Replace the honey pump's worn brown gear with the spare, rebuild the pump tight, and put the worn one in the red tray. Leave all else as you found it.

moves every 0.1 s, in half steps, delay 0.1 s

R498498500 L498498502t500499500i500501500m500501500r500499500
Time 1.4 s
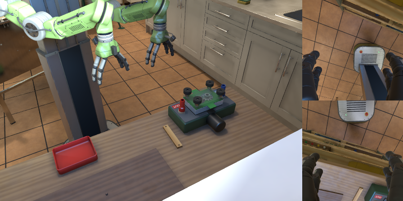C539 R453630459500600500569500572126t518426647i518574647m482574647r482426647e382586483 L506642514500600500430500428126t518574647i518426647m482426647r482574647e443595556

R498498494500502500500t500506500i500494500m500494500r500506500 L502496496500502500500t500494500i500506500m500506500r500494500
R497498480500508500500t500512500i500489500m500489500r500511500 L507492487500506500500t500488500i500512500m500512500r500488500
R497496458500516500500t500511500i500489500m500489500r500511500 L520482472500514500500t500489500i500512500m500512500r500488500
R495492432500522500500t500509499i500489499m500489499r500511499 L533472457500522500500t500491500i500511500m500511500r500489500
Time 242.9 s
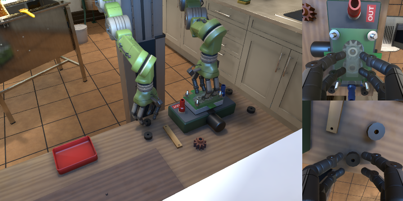C539 R490666427500600500425500434034t518475646i518525646m482525646r482475647e461596498 L548644440500600500454499589027t518521646i518479646m482478646r482521646e546594516

R498526502 Lt500503500i500497500m500498500r500503500
Lt500503500i500497500m500496500r500504500
R500502502 Lr500503500
Lm500496500
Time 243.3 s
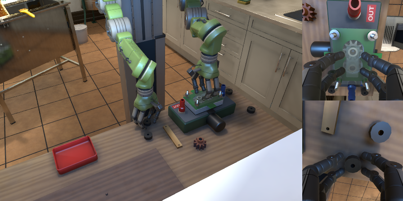C539 R490670427500600500425500434034t518475646i518525646m482525646r482475647e461598498 L548644440500600500454499589033t518525646i518476646m482476646r482525646e546594516

Rt500502500i500498500m500498500r500503500 Lm500498500
Rt500508500i500492500m500492500r500509500
Rt500511500i500489500m500488500r500511500
Rt500503500i500496499m500495499r500505499
Rt500501500i500499500m500499500r500502500
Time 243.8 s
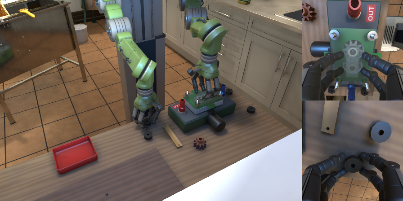C539 R490670427500600500425500434018t518484646i518518646m482518647r482483647e461598498 L548644440500600500454499589033t518525646i518476646m482474646r482525646e546594516

Rt500503500i500496500m500497500r500503500
Rt500504499i500496499m500495499r500505499
Rt500507498i500491497m500490497r500510497 Lm500501500
Rt500499500i500498500m500501500r500501500
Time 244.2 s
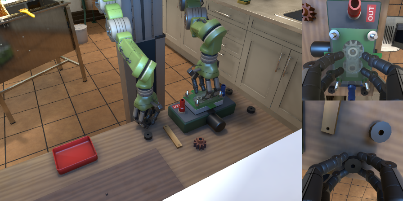C539 R490670427500600500425500434014t518485646i518515646m482515646r482486646e461598498 L548644440500600500454499589033t518525646i518476646m482474646r482525646e546594516

Rt500503499i500497500m500497499r500503499
Rt500506498i500493498m500492497r500507497
Rt500510496i500489495m500487495r500511495
Rr500510496 Li500499500
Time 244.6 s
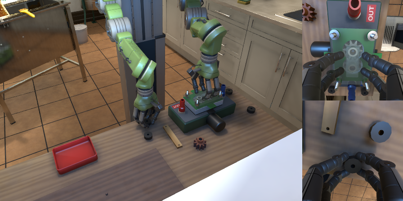C539 R490670427500600500425500434011t519486646i518513646m482514646r482489645e461598498 L548644440500600500454499589033t518525646i518476646m482475646r482525646e546594516

Rt500508497i500489496r500510496
Rr500510496
hold
Rm500490496
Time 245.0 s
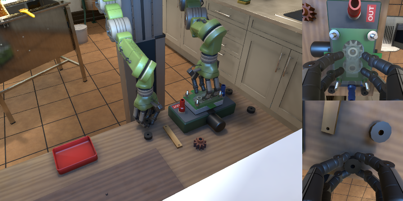C539 R490670427500600500425500434007t519488645i518512645m482512645r482490645e461598498 L548644440500600500454499589034t518525646i518475646m482475646r482525646e546594516

R500496502 L500496502
R500488502 L500486502
R502476502 L502472504
R508454505498498500500e500492502 L514454505500496500500t500497499i500506499m500505499r500494499
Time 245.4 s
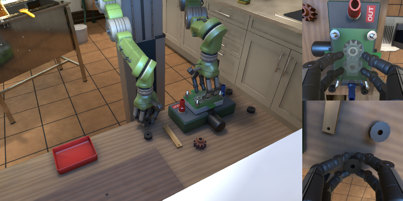C539 R490667427500600500425500434007t519489645i518511645m482512645r482490645e461597498 L548641440500600500454500589034t518525646i518475646m482475646r482525646e546593515

R517434509500496500500e500498504 L531446506500488500500t500501500i500500501m500499500r500501500
R527420514500494500500 L563460505498478500500t500497500i500505499m500504499r500495499
R538414519500492500500 L591486507500468500500t500501501i500498501m500498501r500502501
R542410521502492502500 L607496508500464500500i500498500
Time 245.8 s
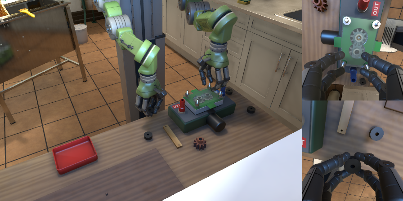C539 R495651429500600499428500430007t519489645i518511645m482512645r482490645e461594499 L560634440499600500441500581029t518523646i518478646m482477646r482522646e550588515

R546414523502492502500 L609498508500464498500r500503501
R556424524500492500500 L605500506500464498500
R566436529500492500500 L599504507500464498500
R577454536502492500500 L591518507500464498500
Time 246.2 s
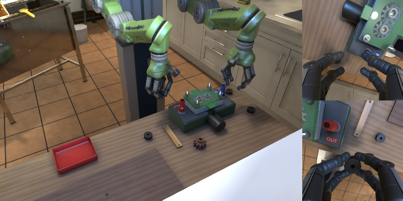C539 R507635434500600499432499426007t519489645i518511645m482512645r482490645e465591497 L584634442499600500421499562033t518525647i518475646m482475647r482525647e559586513

R583470538502490500500 L579536506500464498500
R579484536502492500500 L561558506498464498500
R569490533500494498500 L544576505498464498500
R548494525500496498500 L532584504500468498500
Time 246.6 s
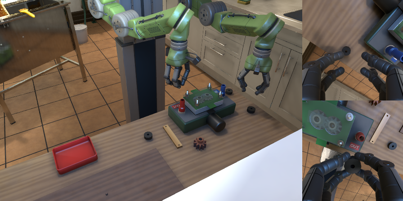C539 R524631442499600499437499422007t519489645i518511645m482512645r482490645e471590494 L598646442499600500408499538033t518525647i518475646m482475647r482525647e565590512

R529496516 L524580502500472498500
L514560503498478498500
L506538502498486498500
R498498502 L500518502
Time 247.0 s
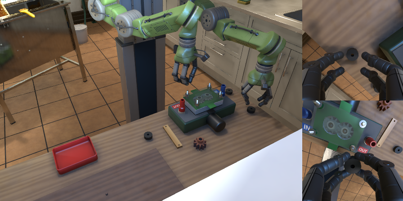C539 R528630443500600500437500422007t519489645i518511645m482512645r482490645e473590493 L602659443500600500403500522034t518525647i518475646m482475647r482525647e567594511

R498498502
R498498502500498500500
hold
hold
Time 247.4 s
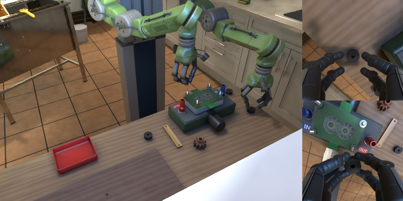C539 R528630444500600500438500421007t519489645i518511645m482512645r482490645e473590493 L602660443500600500402500522034t518525647i518475646m482475647r482525647e567594511

hold
hold
R498500500
R496500500 L496498500
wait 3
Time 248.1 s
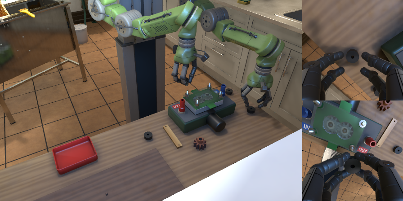C539 R528630443500600500438500421007t519489645i518511645m482512645r482490645e473590493 L602660443500600500402500522034t518525647i518475646m482475647r482525647e566594511

R508506495500492500500
R515516491500482500500
R517526491500482498500
R513530491500486498500
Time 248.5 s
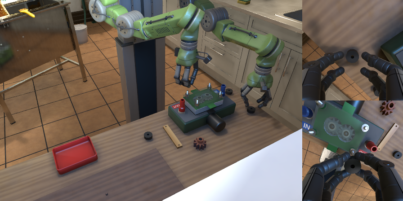C539 R531634442500600500446500416007t519489645i518511645m482512645r482490645e475591492 L602660443500600500402500522034t518525647i518475646m482475647r482525647e566594511

R506528496500490500500
R500522500
R498514504
hold
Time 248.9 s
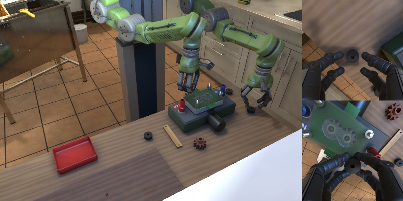C539 R532639441500600500450500414007t519489645i518511645m482512645r482490645e476594491 L602660443500600500402500522034t518525647i518475646m482475647r482525647e566594511

hold
hold
R498502500500502498500
R498506500500506498500
R498508502500512500500
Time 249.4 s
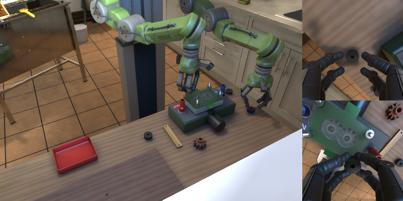C539 R532639441500600500449500414007t519489645i518511645m482512645r482490645e475594491 L602660443500600500402500522034t518525647i518475646m482475647r482525647e566594511

R498506502500518500500
R498502502500536500500
R500502502500558500500
R500502502500580500500
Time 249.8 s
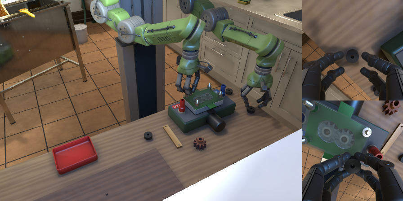C539 R532640441500600500431500427006t519489645i518511645m482511645r482490645e475596491 L602660443500600500402500522034t518525647i518475646m482475647r482525647e566594511

R498502502500596500500
R498502502500604500500
R498502502500606500500
R498502502500608500500e504510496
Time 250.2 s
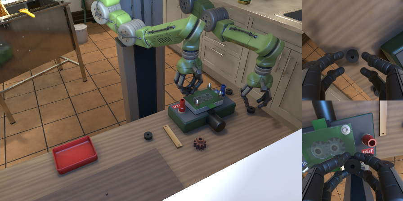C539 R532640441500600500401500490005t519489645i518511645m482511645r482490645e476600490 L602660443500600500402500522034t518525647i518475646m482475647r482525647e566594511

R498502502500608500500
R498502502500606500500e502498498 L498498502e502508498
R498502502500606500500
R498502502500606500500e502500498
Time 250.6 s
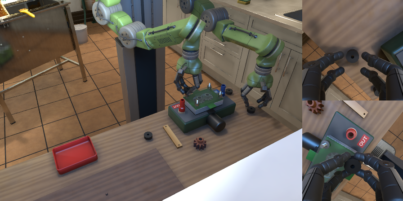C539 R532641441500600500423500564005t519489645i518511645m482511645r482490645e476601490 L602660443500600500402500522034t518525647i518475646m482475647r482525647e566595511

R498502502500606500500e502498498
R498502502500608500500e500500498
R498502502500608498500e502502498
R498502502500606498500
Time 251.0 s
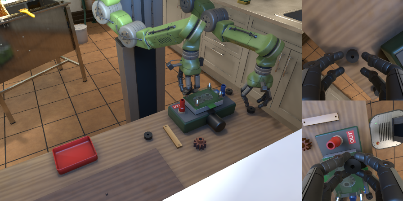C539 R532641441500600500492500600005t519489645i518511645m482511645r482490645e476601490 L602660443500600500402500522034t518525647i518475646m482475647r482525647e566595511

R498502502500606500500e504504496
R498502502500606500500e502496498
R498502502500606500500e500498500 Le502506498
R498502502500606498500e504502498
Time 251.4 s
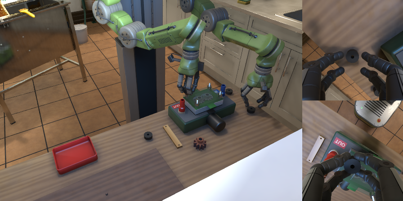C539 R532641441500600500566500575005t519489645i518511645m482511645r482490645e476601490 L602660443500600500402500522034t518525647i518475646m482475647r482525647e566595511

R498502502500606498500e502502498
R498502502500606500500e502500498
R498502502502606500500e502500498
R498502502500606498500e502502498
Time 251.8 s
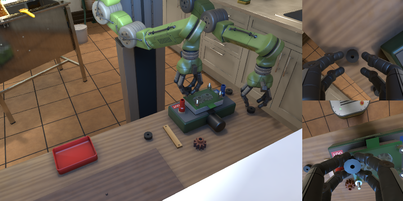C539 R532641441500600500600500506005t519489645i518511645m482511645r482490645e477601490 L602660443500600500402500522034t518525647i518475646m482475647r482525647e566596511

R498502502500606498500e502502500
R498502502500606500500e502502500
R498502502500608500500e502502498
R498502502500608500500
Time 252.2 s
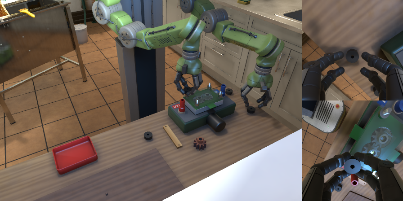C539 R532641441500600500574500433005t519489645i518511645m482511645r482490645e477601490 L602660443500600500402500522034t518525647i518475646m482475647r482525647e566596511

R498502502500604500500t499506498
R498502502500588500500t499502499i500496498m500495498r500505498
R498502502500568498500t499495501i500504501m500503501r500496501
R498502502500538500500t499490502i500510502m500509502r500490502
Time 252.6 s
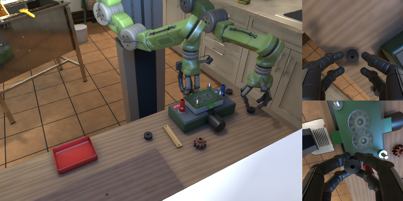C539 R532641441500600500513500401006t519489645i518511645m482511645r482490645e477604489 L602660443500600500402500522034t518525647i518475646m482475647r482525647e566596511

Rt499490502i500510502m500510502r500489502
R498502502500502500500t500491501i500511502m500510502r500488502
Rt500497500i500506501r500494501
Ri500502500m500501500r500499500
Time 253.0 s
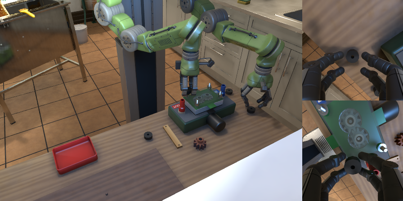C539 R532641441500600500502500400027t518478647i518521647m482521647r482479647e477605489 L602660443500600500402500522034t518525647i518475646m482475647r482525647e566596511

R498498502500494500500t500501500i500499500 L498498502500496500500
R500498502500472500500 L498498502500478500500
R500498502500446500500 L498498502500456500500
R498498502500420500500 L498498500500436500500
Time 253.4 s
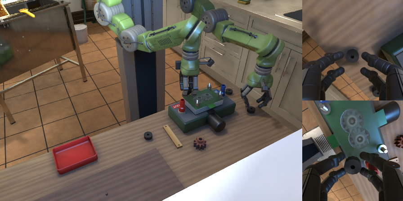C539 R532641441500600500516500401027t518479647i518522647m482522647r482479647e477604490 L602660443500600500401500511034t518525647i518475646m482475647r482525647e566595511

R498498502500402500500 L498498502500422500500
R498498502500394500500 L498498502498416500500
R503498508502390500500i500497499 L500500502498416500500
R507500510500390500500 L502500504500428500500
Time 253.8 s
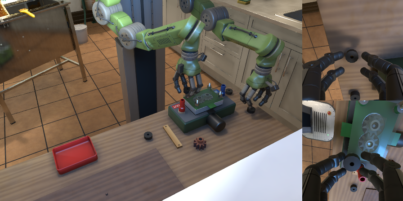C539 R531641440500600500577500437028t518479647i518522647m482522647r482479647e476600490 L601660442500600500411500455034t518525647i518475646m482475647r482525647e566592511

R504498506500392500500 L502498504500446500500
R500498502500392500500 L500498502500470500500
R496498500500392500500
R496498498500392500500
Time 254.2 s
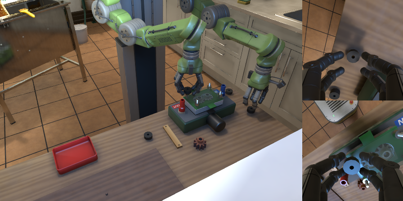C539 R532641441500600500599500513026t518479647i518521647m482522647r482479647e476597491 L602660443500600500431500427034t518525647i518475646m482475647r482525647e567591511

R498498500500392500500
R498498502500392500500
R498498502498392500500
R500498502498392500500e500492500
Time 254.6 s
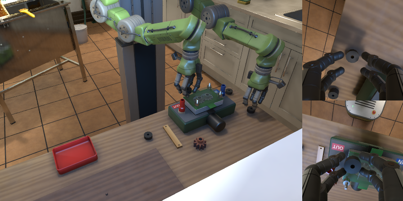C539 R532641441500600500559500581026t518479647i518521647m482521647r482479647e475593492 L602660442500600500431500428034t518525647i518475646m482475647r482525647e567591511

R500498502500392500500e502498498
R498498502500392500500e504502498
R498498500500392500500
R498498502500392500500e502500498 Le502498498
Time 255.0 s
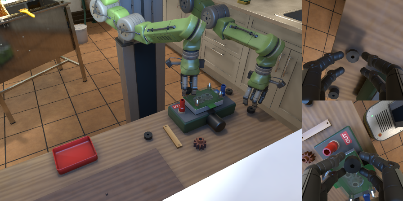C539 R532641441500600500482500598026t518479647i518521647m482521647r482479647e475592492 L602660443500600500431500428034t518525647i518475646m482475647r482525647e567591511

R498496502500394500500e502502498
R498498502500392500500e502502498
R498498502498392500500e502500498
R498498502498392500500e502502498
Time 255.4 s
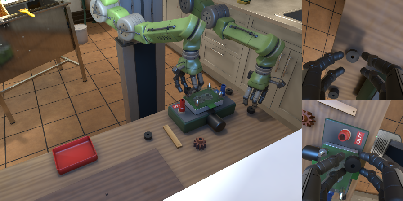C539 R532640441500600500416500555026t518479647i518521647m482521647r482479647e475593492 L602660443500600500431500428034t518525647i518475646m482475647r482525647e567591511

R498498502500392500500
R498498500500392500500
R498498500500392500500t500503500i500497500m500497500r500503500
R498498502500392500500t500506500i500495500m500495500r500505500
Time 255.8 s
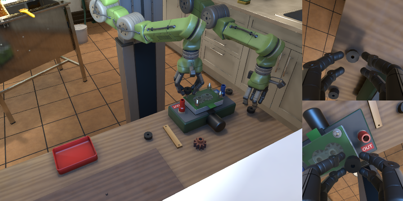C539 R532640441500600500403500478026t518479647i518521647m482521647r482479647e475590492 L602660443500600500431500428034t518525647i518475646m482475647r482525647e567591511

R498498502500396500500m500495500r500505500
R498498502500410500500t500506500i500495500m500495500r500505500
R498500502500430500500t500502499i500498499m500498499r500503499
R498500502500460500500t500505498i500494498m500493498r500507498
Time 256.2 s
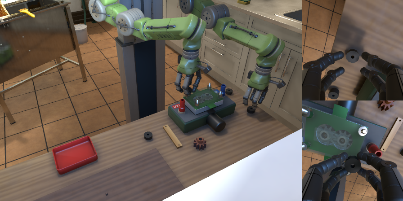C539 R532640441500600500441500419014t518485647i518516647m482516647r482484647e474587492 L602660443500600500431500428034t518525647i518475646m482475647r482525647e567591511

Rt500507497i500490496m500489496r500511496
Rt500508497i500489496m500488495r500511495
Rr500509496
R498496502498506500500e502510498 L498500502e502498498
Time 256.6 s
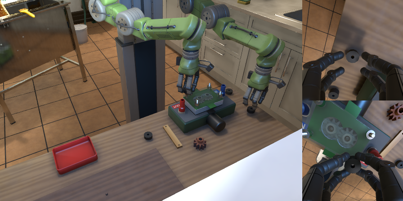C539 R532640441500600500451500413008t519488646i518512645m482513646r482488645e474587492 L602660442500600500431500428034t518525647i518475646m482475647r482525647e567591511

R498496502498528500500e502508498 L498508502e500504498
R498496502500554500500m500490496 L498518502
R498498502500580498500 L498528502
R498498502500598498500 L498536502
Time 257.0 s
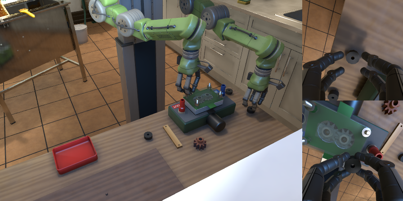C539 R532640441500600500428500430008t519488646i518512645m482513646r482489645e474590492 L602663442500600500431500428034t518525647i518475646m482475647r482525647e567593511

R498496502500606500500 L498530502
R498498502500608500500 L500522502t500497500i500503500m500503500r500497500
R498498502500608500500 L498512502t500492500i500508500m500508500r500491500
R498496502500608500500 L498502502t500496500i500503500m500503500r500497500
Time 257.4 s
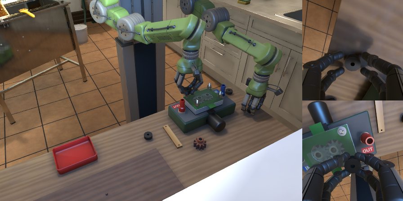C539 R532640441500600500400500502008t519488646i518512645m482513646r482489645e475594492 L602670443500600500431500428031t518523647i518476646m482476647r482524647e567594510

R498498502500608500500 Lt500496499i500507498m500507498r500493498
R498498502500608500500 Lt500498500i500502500m500502500r500498500
R498498502500608500500 Lt500496500i500504500m500504500r500495500
R498498502500608500500 Lm500503501
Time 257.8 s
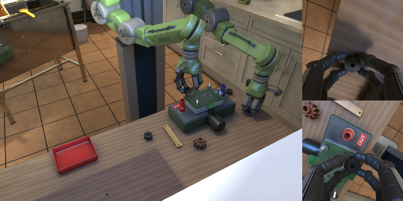C539 R532640441500600500432500574008t519488646i518512645m482513646r482489645e476599491 L602670443500600500431500428019t518518646i518482646m482483646r482517646e567594510

R498498502500608500500e502506496 Lt500496500i500504500m500504500r500496500
R498498502500608500500e500496498 Lt500498499i500502499m500503499r500497499
R498498502500608500500 Lt500495498i500507498m500508497r500492497
R498498502500608500500e504506498 Lt501500500i500500501m500501500r500499500
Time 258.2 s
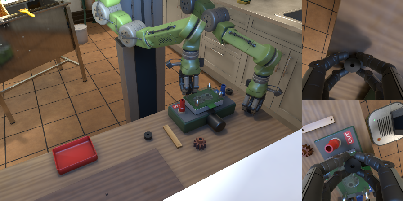C539 R532640441500600500506500600008t519488646i518512645m482513645r482488645e476600490 L602670442500600500431500428013t518514646i518485646m482486646r482514646e567594510

R498498502500608498500e504500498 Lt500497500i500504499m500505499r500495499
R498498502500608498500e502496500 Lt500494498i500509497m500509497r500491497
R498498502500608500500 Lt500492497i500512495m500513495r500487495
R498498502500608500500e504500498 Le502500498
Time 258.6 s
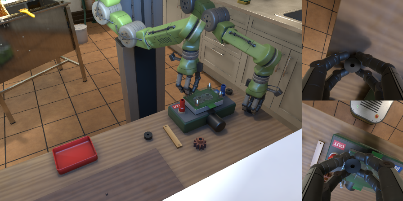C539 R532640441500600500577500564008t519488646i518512645m482513646r482489645e476601490 L602670443500600500431500428009t519512646i518487646m482488646r482512646e567594510

R498498502500608500500e502498500 Li500509497m500510496r500490496
R498498502500608500500e504500498 Lt500495498i500508497m500509496r500491496
R498498502500608500500e504502498 Li500507497m500508497
R498498502500608498500e502498500 Lm500507497r500492496
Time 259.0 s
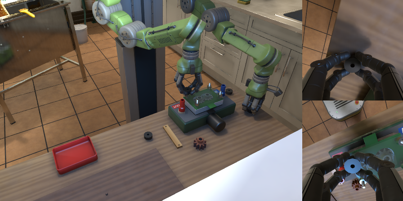C539 R532640441500600500599500489008t519488646i518511645m482513645r482489645e477601490 L602670443500600500431500428008t519512646i518487646m482488646r482512646e567594510

R498498502498608498500e502498500 Li500506498r500492497
R498498502498610500500e504500500 Li500507498m500508497
R498498502500610500500 Lt499494498i500509497m500510496r500490496
R498498502500606498500t499504498i500494497m501493497r500506497e506512496
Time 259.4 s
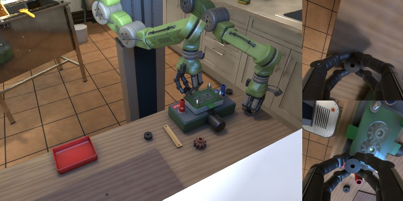C539 R532640441500600500560500420008t519488646i518512645m482513646r482489645e477601490 L602670443500600500431500428009t519512646i518487646m482488646r482512646e567594510

R498498502500590498500t500501499i500498499m500497499r500502499
R498496502500568500500t500499500i500501500m500501500r500499500 Lt500495498i500508497m500509497r500491497
R498498502500540500500t500499500i500501500m500501500r500499500 Lt500496498i500506497m500507497r500492497
Rt500498500i500502500m500502500r500498500 Li500505498r500493497
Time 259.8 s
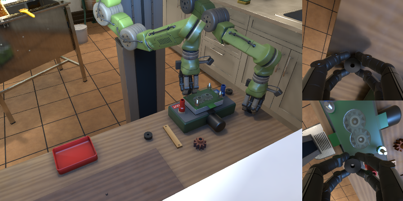C539 R532640441500600500505500400010t519486646i518513645m482514646r482488645e477604490 L602670443500600500431500428008t519512646i518487646m482488646r482512646e567594510

R498498502t500498500i500503500m500502500r500497500 Lt500497499m500506498r500494498
Rt500495500i500506500m500505500r500494500 Lt500496498i500506498m500507497r500493497
R498498502500498500500t500495500i500507501m500505500r500493501 Lt500493498i500509497m500510496r500489496
R498498502500480500500 Lr500490496
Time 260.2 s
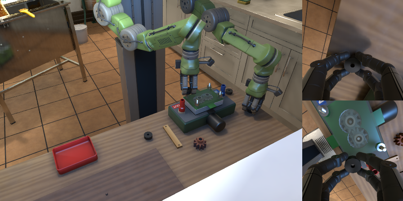C539 R532640441500600500502500400018t519483646i518517645m482518646r482484645e477603490 L602670443500600500431500428009t519512646i518487646m482488646r482512646e567594510

R498500502500454500500t500498501m500502501
R498500500500426500500 Lt500496498i500507498m500508497r500492497
R498498500500406500500 Lt500498498i500504498m500505498r500495498
R498498502500396500500 Lt500499499i500502499m500503499r500497499
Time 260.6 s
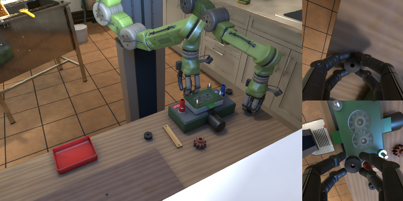C539 R532640441500600500542500409025t519479647i518521646m482521647r482480646e477601490 L602670443500600500431500428008t519512646i518487646m482488646r482512646e567594510

R498498502500392500500
R498500502500392500500 Lt499496498i500506498m500507497r500493497
R498498502500392500500 Lt499493497i500510496m500511495r500489495
R498498502498392500500
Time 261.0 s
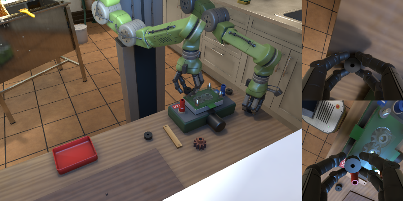C539 R532640441500600500595500467025t519479647i518521646m482521647r482480646e476598491 L602670443500600500431500428009t519512645i518487646m482488646r482512646e567594510

R500498500498392500500 Li500510496
R498500502500392500500
R498498502500392500500
R498498502500392500500
